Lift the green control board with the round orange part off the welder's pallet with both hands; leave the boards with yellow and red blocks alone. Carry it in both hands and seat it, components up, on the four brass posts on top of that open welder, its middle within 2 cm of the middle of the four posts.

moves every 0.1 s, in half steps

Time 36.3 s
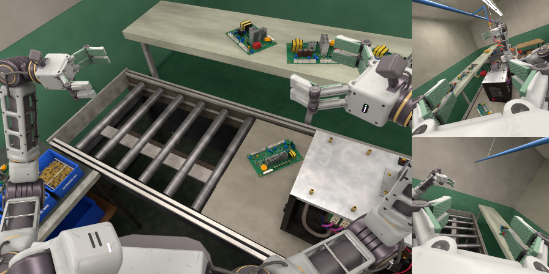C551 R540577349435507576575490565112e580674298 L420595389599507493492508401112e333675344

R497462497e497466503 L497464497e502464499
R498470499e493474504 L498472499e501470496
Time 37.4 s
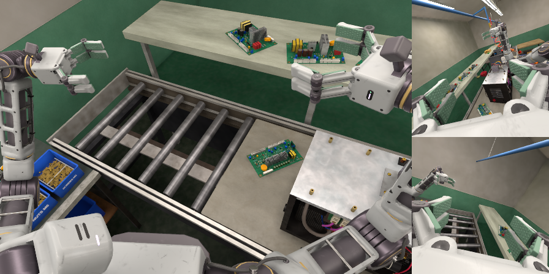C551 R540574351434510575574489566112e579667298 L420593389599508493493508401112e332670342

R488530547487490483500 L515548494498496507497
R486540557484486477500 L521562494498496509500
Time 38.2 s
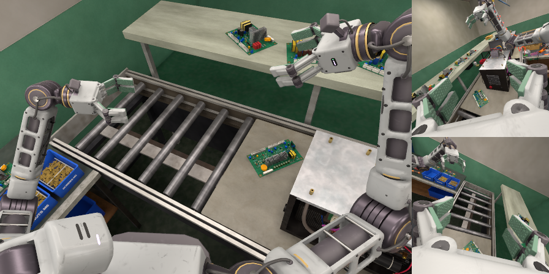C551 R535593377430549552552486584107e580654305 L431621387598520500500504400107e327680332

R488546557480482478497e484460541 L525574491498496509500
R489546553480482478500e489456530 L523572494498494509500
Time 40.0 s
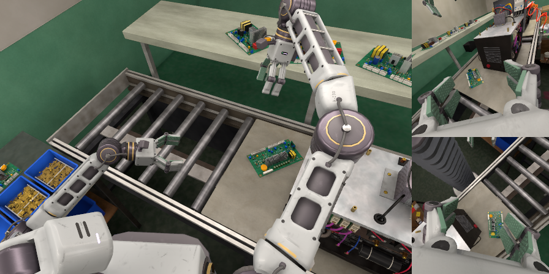C551 R534647415470591470496530595094e555615333 L454687384592537515516502401095e328698313

R506598513494480479500 L526572495499494502500
R506604509498480478500 L527574493501494502497
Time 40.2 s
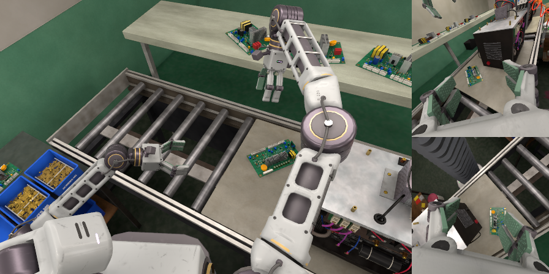C551 R534658417480592465491533594089e551617336 L457696384591538517518501402095e330700312

R506602507503482479500 L527572493501494502500
R505602503506484478496 L525572493501494502500
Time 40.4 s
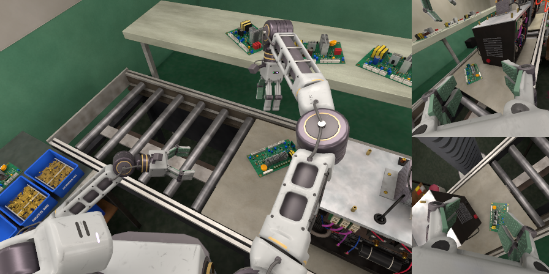C551 R535670419490593464486534593089e550620338 L460704383590539519520502402092e332703309

R504598501511486479500 L525570491500494500500
R502600501513486480500 L525570491500494500497
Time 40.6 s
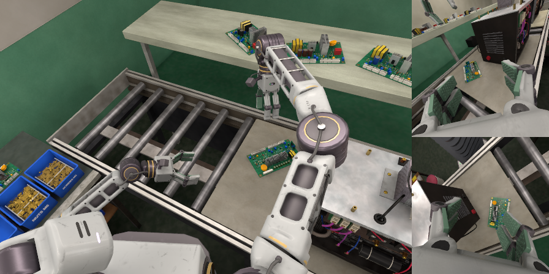C551 R536682419500595467484532593085e551623337 L463713383590539521522502402092e334706307

R502600501516486481500 L525572493500494500500
R502600501520486480497e510520497 L526572495500494500500
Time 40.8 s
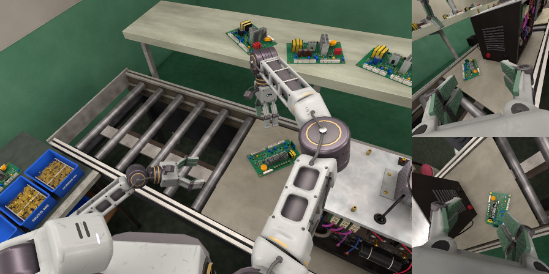C551 R536694420508596473481528594085e553626337 L466721382589539523524502403089e337708305

R502600501522486480500 L527572493500494500500
R501598502523486479500 L526570495499492498497
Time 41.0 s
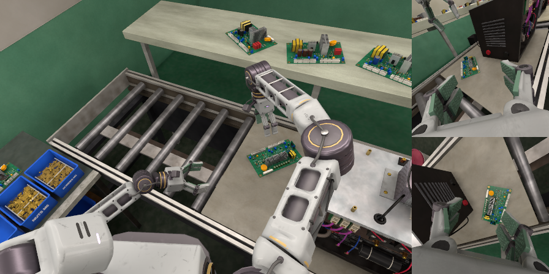C551 R537705420517597481478522595082e555628336 L469729382589539525526502403089e340711303

R498600501525486479500 L525572493499492498500
R500596500525486479497 L525572493499494498500
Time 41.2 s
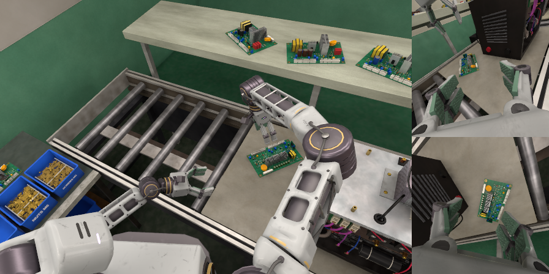C551 R537717421526596491474516595082e556631335 L472738381588538527529501404086e343713301

R498592501525486479500 L525570493499494498500
R497582503524488481500 L521564494499494498500
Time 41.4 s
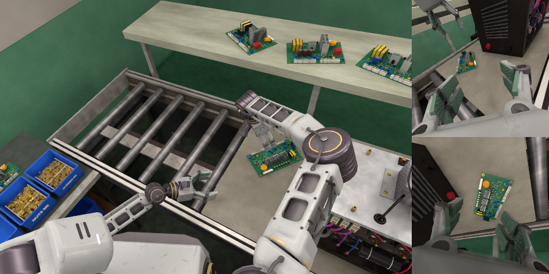C551 R537728421534594502470509595079e556634335 L475746381588537529531501405086e347715300

R497568503521490484500 L519554495499496498500
R498552501515492486500 L514540496499496498497
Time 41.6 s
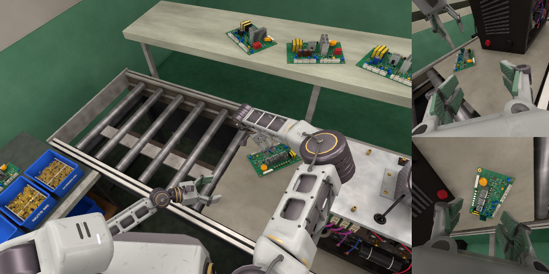C551 R537736421539591510466504594079e556637335 L478753380588537530532500405086e350716300

R498532499512494491500 L509526496
R497518497507498494500 L503516497
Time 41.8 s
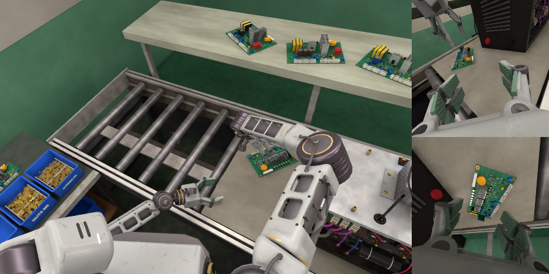C551 R537741422543589515464501593079e555638336 L479757380588536531533500406083e352717299

R499504498503500497500
R498498499 L499498498
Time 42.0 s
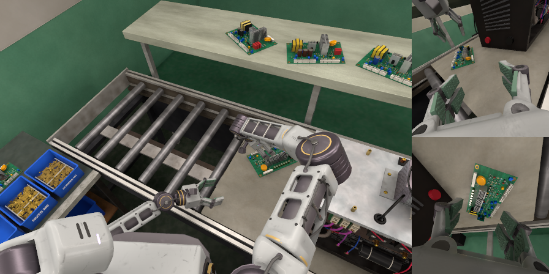C551 R537742422544588517464500593079e554639336 L479758380588536531533500406083e352717299

hold
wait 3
R497494497 L497494497
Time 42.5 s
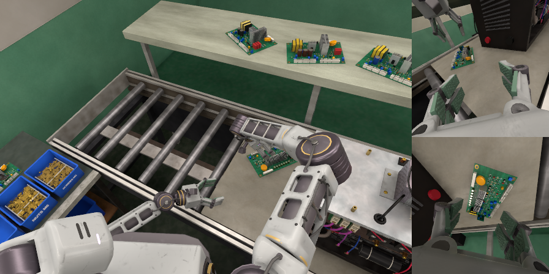C551 R537742422544588517464500593079e555639336 L479758380588536531533500406083e352717299

R497492497
L497494497
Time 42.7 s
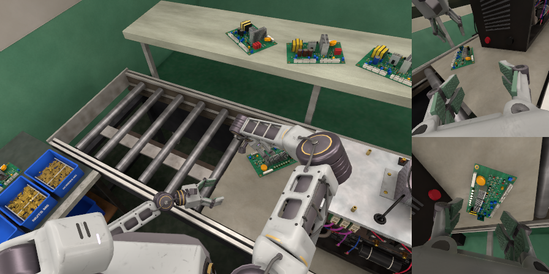C551 R537742421544588517464500593079e555639336 L479757380588536531533500406083e352717299

hold
hold
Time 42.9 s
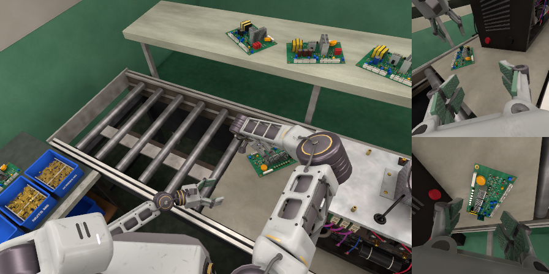C551 R537741421544588517464500593079e555639336 L479757380588536531533500406083e352717299

R501506498499500502496
R508518500498500507486
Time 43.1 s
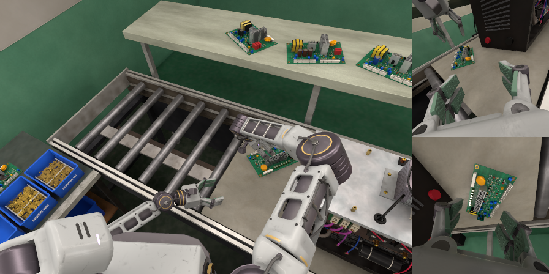C551 R537742421543589516464500593076e555639336 L479757380588536531533500406083e352717299

R515538502495500514500
R519554503494500518492
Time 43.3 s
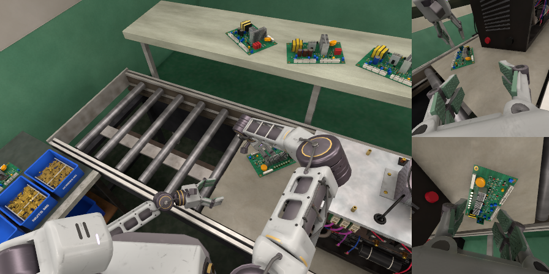C551 R539747422538591515464500593065e555642336 L479757380588536531533500406083e352717299

R523562502493500520500
R524562504493498520494
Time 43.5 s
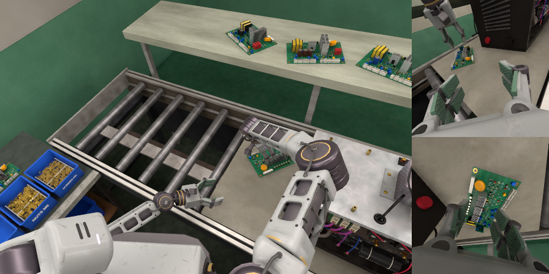C551 R541754423531594512464500593056e555647335 L479757380588536531533500406083e352717299

R521560503496498516500
R515554502497500511500
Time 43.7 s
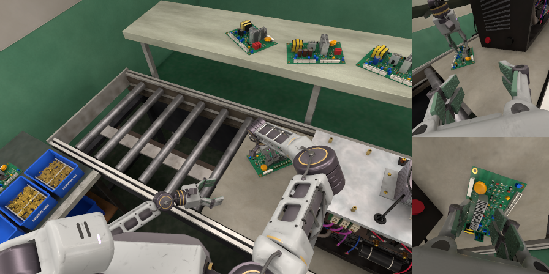C551 R544761423525596510464500593051e554652335 L479757380588536531533500406083e352717299

R511544501
R508532500
